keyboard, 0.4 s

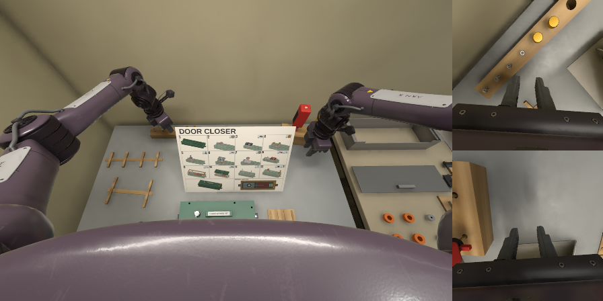R 339 647 372, 0 100 0, 1 0 -100, 30. L -257 653 489, 11 99 10, 67 0 -75, 25. Base. Head 0 60. Camera 768, 0 87 49, 100 0 0

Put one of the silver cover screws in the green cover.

L> d8 f1 w14 i1 q16 l1
